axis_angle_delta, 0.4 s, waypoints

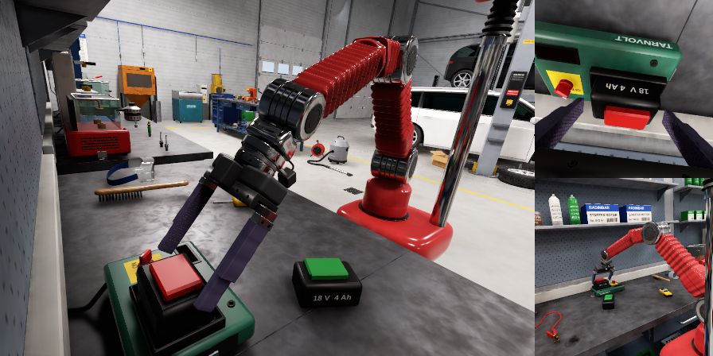R 824 146 114, 62 1 -79, 0 100 1, 128. Camera 936 452 358, -59 -74 -32, -80 60 7

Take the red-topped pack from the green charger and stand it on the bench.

position: 1.7 0.0 -2.0; rotation: 0.21 -0.98 0.00 0.5; gripper: 9.2
